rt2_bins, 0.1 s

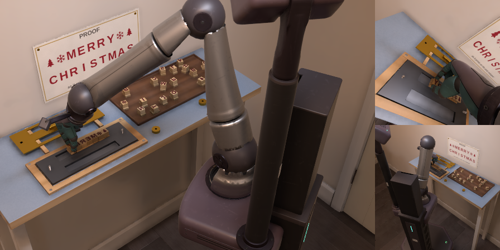R 509 87 36, -9 2 -100, 91 -41 -9, 5, tips 17 33 124, 16 60 125, 7 45 63, -10 43 56, -22 42 51. Base. Camera -205 874 1013, 31 -68 -66, -90 -43 2

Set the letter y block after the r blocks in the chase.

0 127 128 127 126 123 128 255 128 128 128 128 128 128 128 128 128 128 128 128 128 128 128 128 128 128
